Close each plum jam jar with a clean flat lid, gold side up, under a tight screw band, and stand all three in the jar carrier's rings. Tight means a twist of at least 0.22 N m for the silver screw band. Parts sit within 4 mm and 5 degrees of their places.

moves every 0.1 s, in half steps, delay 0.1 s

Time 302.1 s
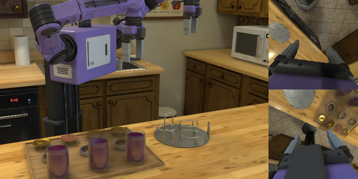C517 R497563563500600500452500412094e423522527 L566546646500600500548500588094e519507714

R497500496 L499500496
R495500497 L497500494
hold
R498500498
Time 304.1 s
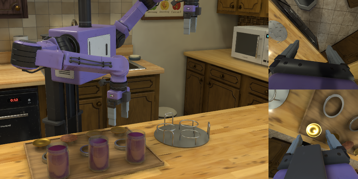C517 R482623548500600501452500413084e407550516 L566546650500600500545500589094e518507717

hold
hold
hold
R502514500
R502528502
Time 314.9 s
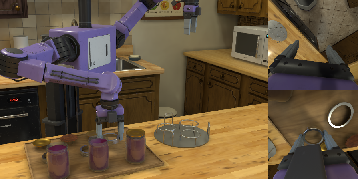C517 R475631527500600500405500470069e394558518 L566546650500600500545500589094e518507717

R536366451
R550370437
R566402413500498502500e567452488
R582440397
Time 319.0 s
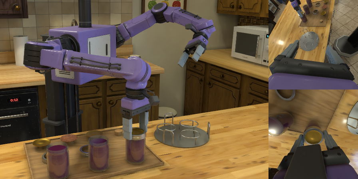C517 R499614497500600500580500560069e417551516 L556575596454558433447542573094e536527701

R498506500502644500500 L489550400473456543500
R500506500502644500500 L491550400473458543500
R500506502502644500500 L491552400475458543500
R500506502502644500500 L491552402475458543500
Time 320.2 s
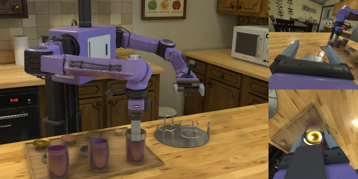C517 R499614497500600500493500400069e417555515 L553595557493502400400502507094e542572692

L502500498498496502500
hold
hold
R500494502
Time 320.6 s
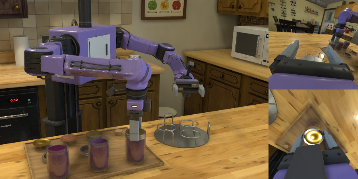C517 R499614497500600500487500401069e417555515 L553595557495500400400500505094e541577693

R503482504500496500500
R514458512500472500500
R530434523500440498500 L500498502
R552430542500404498500
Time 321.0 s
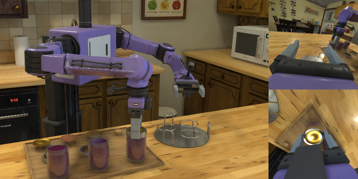C517 R501609498500600500501500400069e419553516 L553595557495500400400500505094e541577693

R568438553500380498500
R580452561500364500500
R586460562498360500500
R586464562498358500500
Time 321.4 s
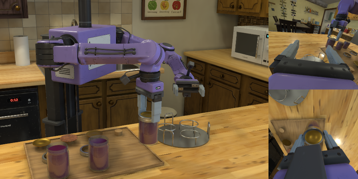C517 R512601507500600501562501421069e427549517 L554595557496500400400500504094e541577693

R584462563500358498500
R582462565500358498500
R582462565500358498500
R584462565500358498500
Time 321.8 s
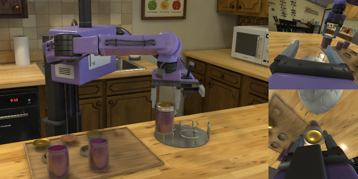C517 R526595517500600501600500495069e441543522 L554595557496500400400500504094e541577693

R584462563500358498500 L500500498
R584462563500358498500 L498500486
R580464561498358498500 L497500468
R570468555498358498500 L493498436
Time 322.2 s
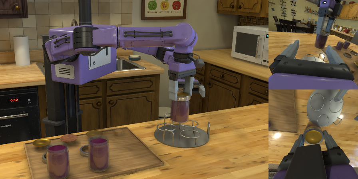C517 R541589528500600501569500572069e456539531 L554595556495500400400500505094e541577692

R559472547500362498500 L495498410
R542480531500382498500 L493498392
R528486520500408500500 L493498390
R514492508500446500500 L493500410
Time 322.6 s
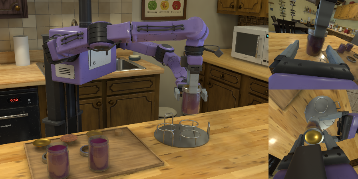C517 R551585536500600500498500600069e467537542 L553595540495500400400500505094e538576678

R505494505500474500500 L493496436
L497498468
hold
hold
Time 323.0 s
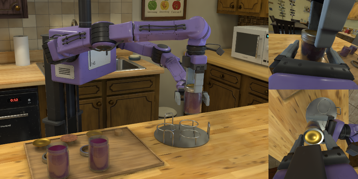C517 R553585537500600500480500598069e469537545 L552595529495500400400500505094e533575663

hold
hold
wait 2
R496494503 L498498502
hold
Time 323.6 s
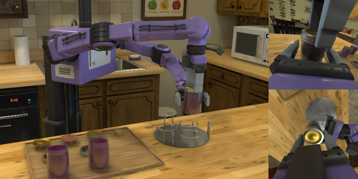C517 R553585537500600500480500598069e469537545 L552595529495500400400500505094e532575663

R496494503
hold
hold
hold
L498498502500500500473
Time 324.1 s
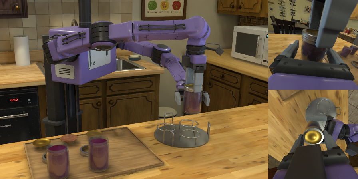C517 R552585537500600500480500598069e469537544 L552595530495500400400500505094e532575663

hold
hold
hold
R498496500500514500500
R498496500500540500500 L498498500500500500493
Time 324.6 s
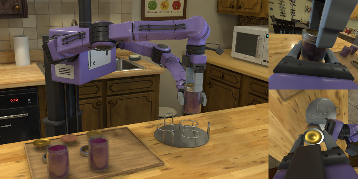C517 R552585537500600500480500598069e469537544 L552595530495500400400500505071e533575663

R498496500500576500500 L498498500500500500504
R498496500500606500500 L498496502
R498496502500624500500
R498498502500632500500
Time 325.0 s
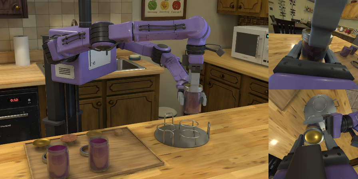C517 R552585537500600500526500596069e469537544 L552595530495501400400500505071e533574663

R500498502498634500500
R500498500500636500500 L500498500
R500498500500636500500
R498498500500636500500
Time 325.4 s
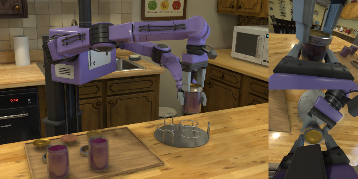C517 R552585537500600500583500556069e469538544 L552595530495500400400500505071e533575663

R498498502500636500500
R498498502500636500500e501512496
R498498502500636500500
R498498502500636500500
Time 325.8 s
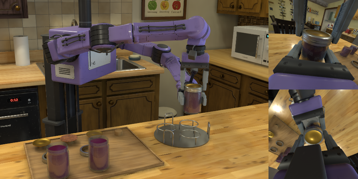C517 R552585537500600500598500478069e469539544 L552595530495500400400500505071e533574663

R500498502500626500500
R500498502500612500500
R498498502500588500500
R498498502500566500500
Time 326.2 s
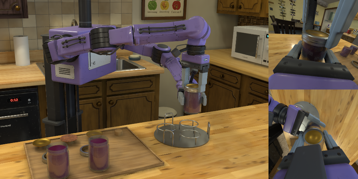C517 R552585537500600500555500416069e469540543 L552595530495500400400500505071e533575663

R498498500500544498500
hold
hold
hold
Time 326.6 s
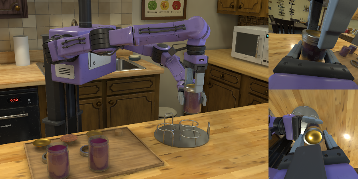C517 R552585537500600500527500404069e469541543 L552595530494501400400500506071e533574663

hold
L500496502498498498523
hold
hold
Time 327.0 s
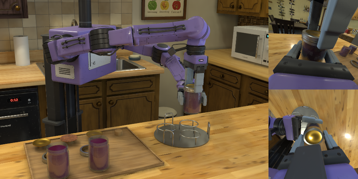C517 R552585537500600500526500403069e469541543 L552594530494500400400500506089e533574663

L500500500500498500500
L499500504
L499500518
R498498502 L501500542
